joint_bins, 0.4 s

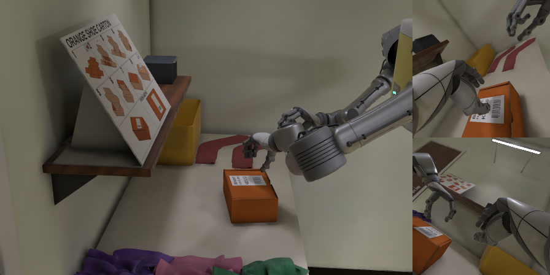R joints -36 64 -22 131 67 36 -31, 397 -354 196, 82 30 -49, 46 17 87, 14, tips 16 36 135, 25 66 136, 7 66 135, -11 43 71. L joints 62 26 -98 104 -10 -37 85, 505 -174 153, 20 -32 -93, -47 80 -38, 51, tips 13 -17 134, 25 -85 135, 6 -84 135, -11 -85 131. Torso joints 849. Base. Camera 673 1338 803, 0 -94 -35, -100 -1 1

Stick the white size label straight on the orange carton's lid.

128 128 127 127 127 129 129 34 128 128 128 128 128 128 128 128 128 128 128 128 126 173 125 167 117 133 130 126 128 128 128 128 128 128 128 128 128 128 128 128 128 128 128 128
